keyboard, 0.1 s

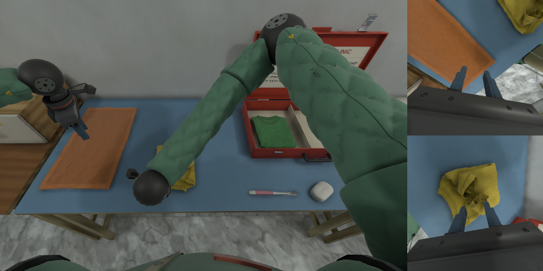R -127 586 311, 0 79 62, 0 -62 79, 39. L -408 462 399, -1 100 0, 50 0 -86, 38. Base. Head 0 50. Camera 684, 0 77 64, 100 -1 0

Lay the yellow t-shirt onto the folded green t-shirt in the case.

R> d2 r9 w5 k4 z3
